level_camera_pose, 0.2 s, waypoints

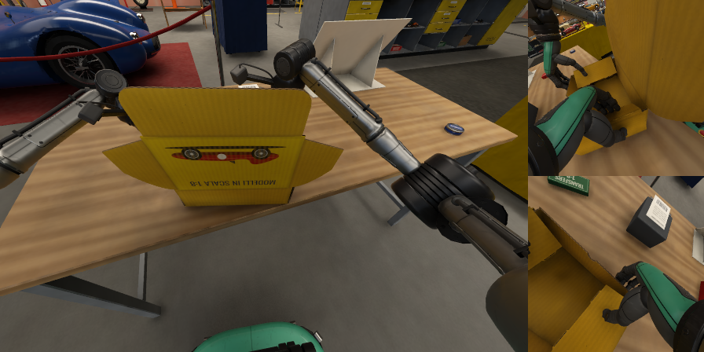R 26 339 411, 2 93 -35, -23 35 91, 56, tips 16 11 124, 21 80 126, 4 83 125, -13 76 122, -27 78 109. L -164 350 300, 13 93 -34, -99 11 -7, 39, tips 16 -21 124, 21 -71 125, 4 -77 126, -13 -79 121, -27 -73 109. Base. Head -9 35. Camera 1191, 3 76 65, 100 -4 0
R506585353502593465477535591056t500500500i500500500m500500500r500500500l500500500 L459587325513593466401511493039t500500500i500500500m500500500r500500500l500500500 B500500500 E500500

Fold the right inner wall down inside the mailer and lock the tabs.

R507585353502594465477535591053t499503500i500498500 L459587325513593466401511492020t500489498i500504499m500505499r500501500l500502500
